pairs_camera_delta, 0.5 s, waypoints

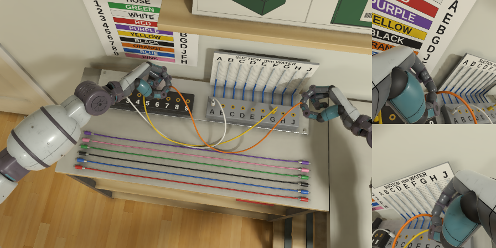R 365 -62 1009, -85 6 53, 15 -93 34, 0, tips 24 49 134, 28 66 136, 9 56 78. L -53 -119 1034, 84 31 45, -15 92 -35, 0, tips 23 -49 134, 28 -65 136, 9 -56 78. Base. Camera 1094, -1 -35 -94

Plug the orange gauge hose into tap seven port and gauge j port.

R: position x=-1 y=+8 z=+27 rotation rx=+0.9 ry=-6.8 rz=+2.6 thumb thumb_x=+2 thumb_y=+14 thumb_z=-8 index index_x=+2 index_y=-12 index_z=-7 middle middle_x=+0 middle_y=+0 middle_z=-1 | L: position x=+5 y=+8 z=+28 rotation rx=-1.0 ry=+7.2 rz=-2.9 grip=+1 thumb thumb_x=+4 thumb_y=-17 thumb_z=-10 index index_x=+4 index_y=+15 index_z=-10 middle middle_x=+0 middle_y=+0 middle_z=+0 | base forward=+0 left=+0 turn_left=+0.0
